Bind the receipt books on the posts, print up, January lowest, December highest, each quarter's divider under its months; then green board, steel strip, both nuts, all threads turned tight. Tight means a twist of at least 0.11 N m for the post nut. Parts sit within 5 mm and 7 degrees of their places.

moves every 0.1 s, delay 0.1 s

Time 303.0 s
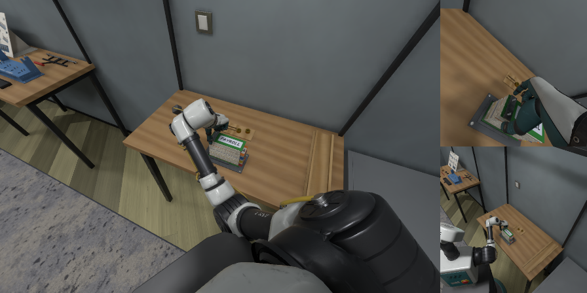C550 R499633377506600499542498591048t515504624i515590626m506544567r490542560l478541554e512624289 E466549

R500484500m500500505l500499504
R509478506r500500502l500500502
R523480517500500501500m500500502r500500502l500500502
R536488527500500502500
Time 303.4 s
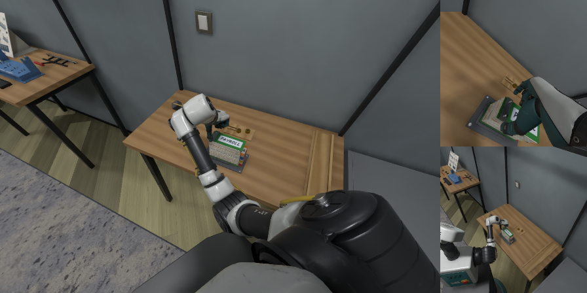C550 R502627379506600500542498591048t515504624i515589626m506544573r490542564l478539558e516622295 E466549

R542494532r500499501
R542503532501500501500r500499501
R540512530501500501500
R538522528500500502500r500499501
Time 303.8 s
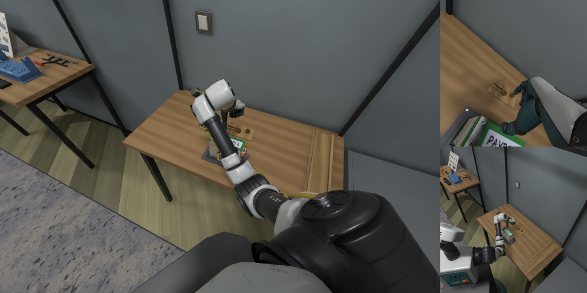C550 R518626392503600500542499591048t515504624i515589626m506544574r490541565l479539559e534619305 E466549

R535530526
R529532521501500501500
R522528515501500501500
R513518509
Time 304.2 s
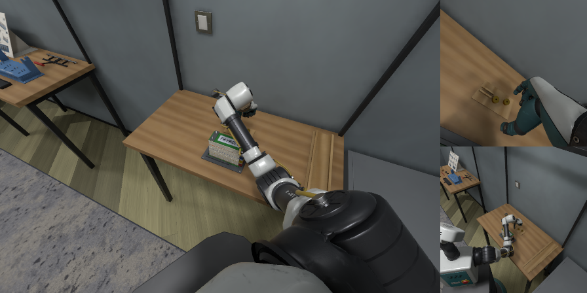C550 R531637402501600499542500591048t515504624i515589626m506544574r490540566l479539559e546616307 E466549

R506508503
hold
hold
hold
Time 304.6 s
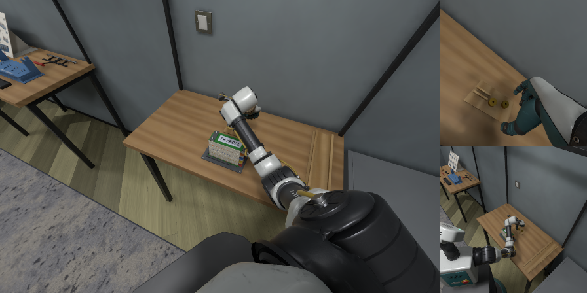C550 R534641404501600500542500591048t515504624i515589626m506544574r490540566l479539559e547616307 E466549

hold
Ri500501500m500500501
Rt500496500i502505500m500501512
Rt500490500i505511500m499514535
Rt500486499i506514499m499537547
Rt500488498i507510498m500557537
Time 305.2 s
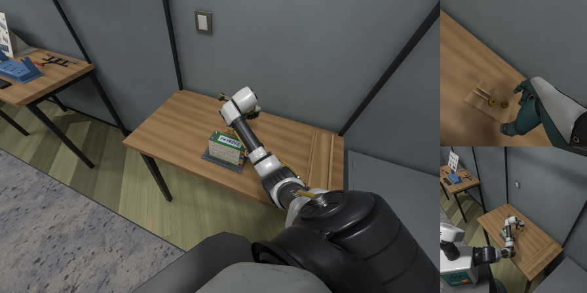C550 R534641404501600500542500591061t515497625i518598626m505549598r490540566l479539559e547616307 E466549

Ri504505499m501544517
Rt500497499m501527502
Rm501512499
hold
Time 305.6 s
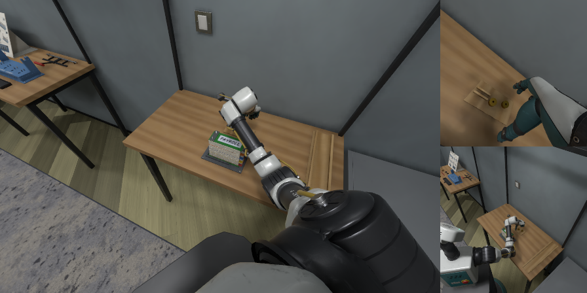C550 R534640404501600500542500591096t515488623i523605625m506601625r490540566l479539559e547616307 E466549

hold
hold
R502506501t500514501i500489501m500491500
R506512504t500517501i500485501m500487500
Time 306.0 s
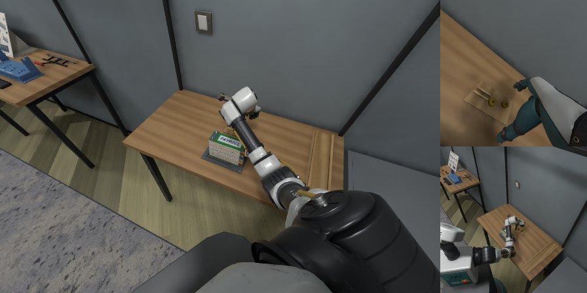C550 R534641405501600500542500591096t515491623i523603625m506604625r490540566l479539559e547616307 E466549

R511520507t500516501i500486500m500487500
R514524509t500514500i501489500m500487500
R512523507501500501500t500514500i501488500m500488500
R508517505t500512500i500487500m500488500
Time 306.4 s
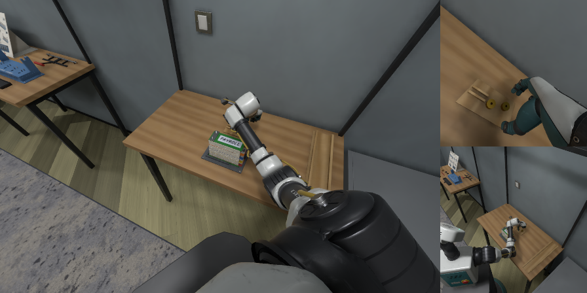C550 R539650408500600500542500591060t515511624i524585625m506587625r490540566l479539559e548616307 E466549

R504509501t500510500i500488500m500488500
Rt500502500i500495500m500489500
Rt500502500i500496500m500495500
Rt500502500m500497500
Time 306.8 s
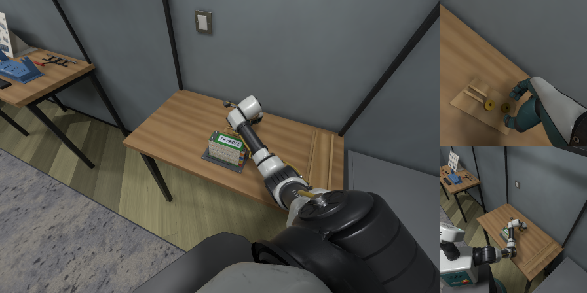C550 R540652409500600500542500591041t515519624i524574625m506574625r490540566l479539559e549616307 E466549

Rt500502500
Rt500506499i500496499m500497499r500500497l500500498
Rt500501500i500499500m500499500r499500500l501500500
Rt500505500i500497500m500498500r500500499l500500499
Rt500498501i500502501m500501501r500500502l500500501
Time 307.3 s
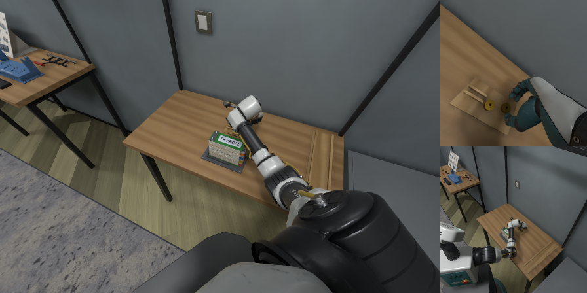C550 R540652409500600500542500591035t515522625i524572626m506572625r490540566l478539559e549616307 E466549

Rl500500501
Ri500502500
Rt500499500
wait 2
R500507499
R501513500
R501517499
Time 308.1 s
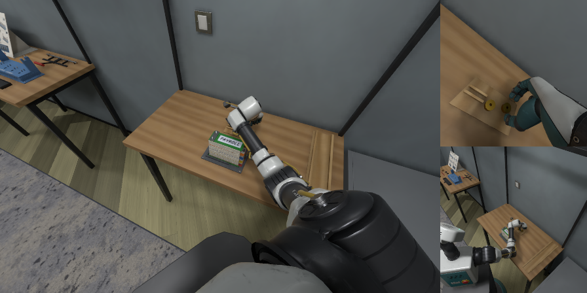C550 R540655409500600500542500591036t515521625i524572625m506572625r490540566l479539560e548616307 E466549

R500514499t500507500i500494500m500494500
R500510498t500512500i500488500m500488500
Rt500504500i500496500m500497500
R500501498t500506499i499497500m500497499r500500499l500500499
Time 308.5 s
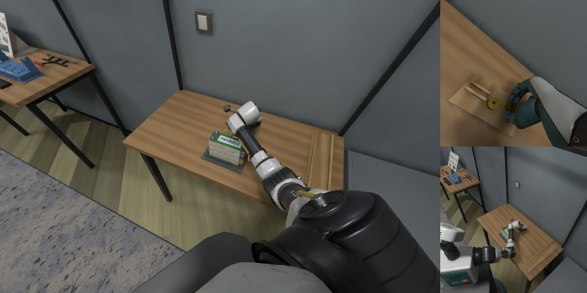C550 R540659410500600500542500591021t515529625i524564626m506565626r490540566l479539560e547617306 E466549

Rt501510497i499496499m500496498r500500497l501500497
Rt501513497i499494499m500493498
Ri500494498r500500497
Rr500500497l501500497
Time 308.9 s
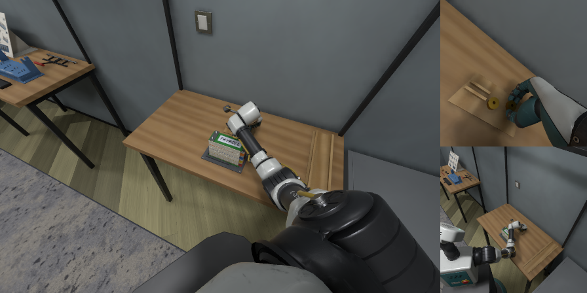C550 R540659410500600500542500591018t515531624i523564625m506564625r490540563l479539557e547617306 E466549

R500499498r500500497
R500495498r500500497
R500491498r500500497l500500498
R500486498
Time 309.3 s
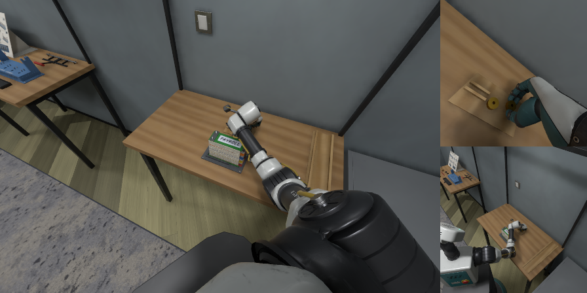C550 R540658410500600500542500591018t515531624i524564625m507564625r491540560l479539554e548616306 E466549

R500483498
R499487499r499501498l500501498
hold
R499499498
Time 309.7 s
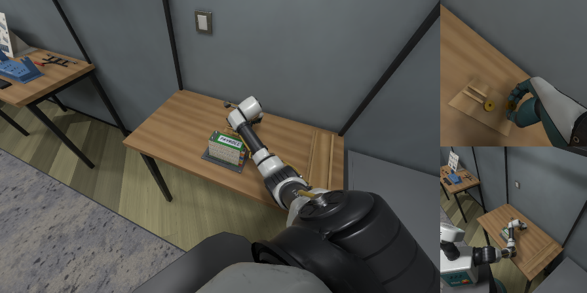C550 R540653410500600500542500591018t515531624i524564625m507564625r490540557l479540552e548616307 E466549

Rr500501499l500501499
hold
R500500498
R499499498r500502499l500501500
R497494495500497499500
R493488492500494500500
R489480488500490500500
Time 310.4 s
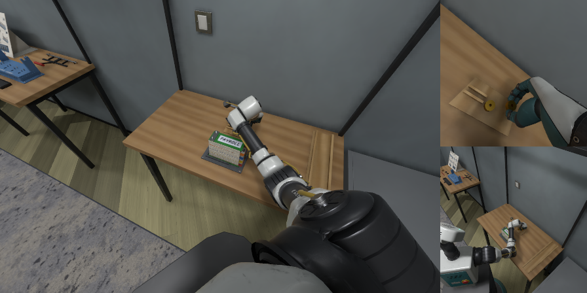C550 R539652409500600500540500592018t515531624i524564625m507564625r490543556l478542551e550616306 E466549

R486475485500487500500
R484472484500485500500
R484472484499484500500
R483472484499484500500
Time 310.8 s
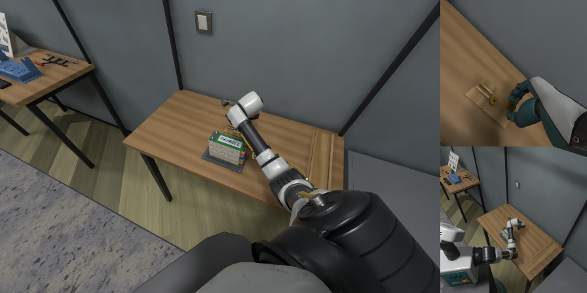C550 R534642404500600500523500597018t515531624i524564625m507564625r490543556l478542551e554616305 E466549

R483473484500485500500
R481476483500485500500
R480479481499485500500
R478482479499484500500
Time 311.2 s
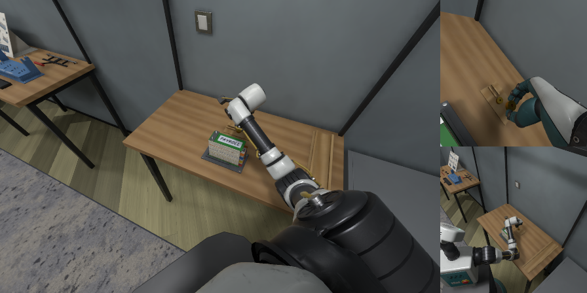C550 R526631398500600500501500600018t515531624i524564625m507564625r490543556l478542551e557615305 E466549

R477486478500484500500
R475490477500485500500
R474493476500485500500
R473495475499485500500
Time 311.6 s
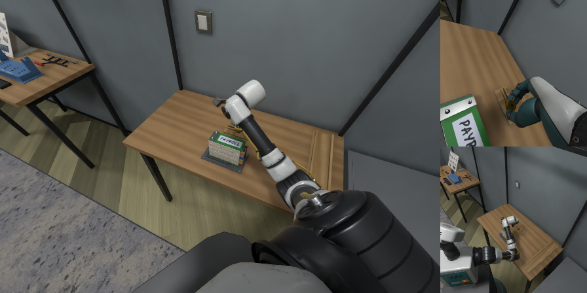C550 R517626390501600500480500598018t515531624i524564625m507564625r490543556l478542551e556617303 E466549

R473496475499485500500
R473498475500485501500
R474500476500485501500
R479502479500487500500
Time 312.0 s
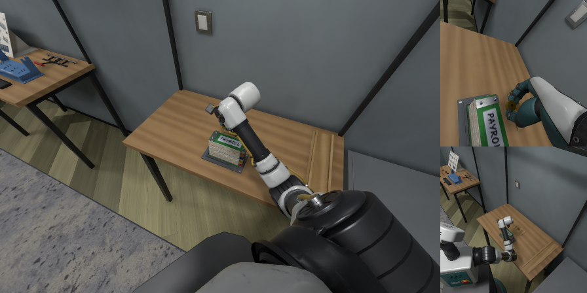C550 R507625380500600500460500592018t515531624i524564625m507564625r490543556l478542551e551621299 E466549

R484503485500491500500
R491503492500495500500
R496502496
hold
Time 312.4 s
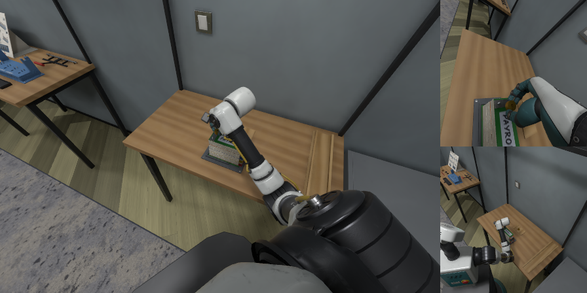C550 R502626376500600500450500587018t515531624i524564625m507564625r490543556l478542551e548622298 E466549

hold
hold
R494500496
R490501493
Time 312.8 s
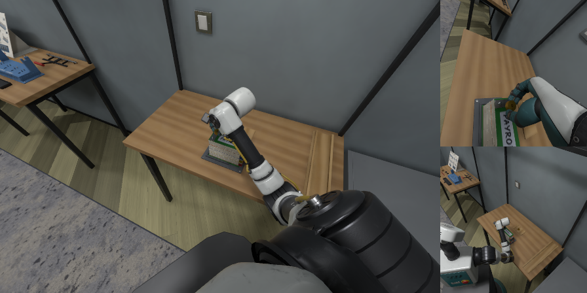C550 R501626375500600500450500587018t515531624i524564625m507564625r490543556l478542551e547623297 E466549

R487501491t502511497
R488502491
R491503494
R496505496
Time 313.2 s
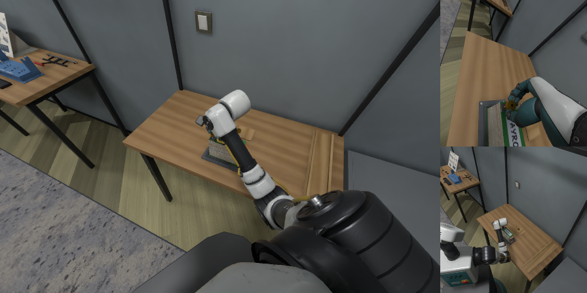C550 R497626373500600500450500587018t516531624i524564625m507564625r490543556l478542551e540625295 E466549

R499506498
R500507498
R499507499
R499506498
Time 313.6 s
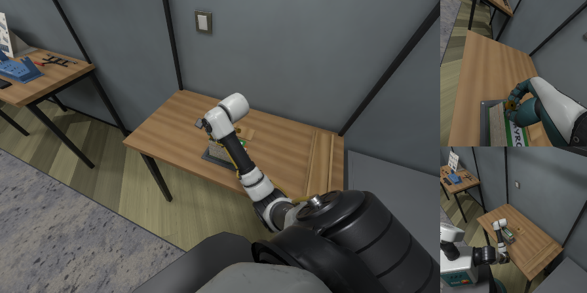C550 R497629373500600500450500587018t516531624i524564625m506564625r490543556l478542551e540626293 E466549

R499504498
hold
hold
R499501499500519500500
R498501499500539500500
